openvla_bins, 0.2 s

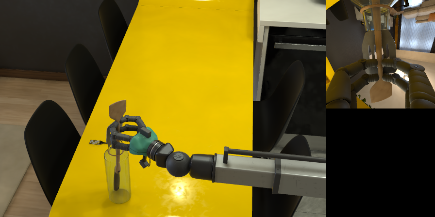R -145 52 1568, -77 -43 47, -63 44 -64, 6, tips 18 -12 130, 18 10 130, -18 10 130, -18 -11 130. Camera 1292, -1 -80 -60

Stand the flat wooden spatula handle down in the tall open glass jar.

128 129 129 128 128 128 0 128 128 128 128 128 128 128 128 128 128 128 128
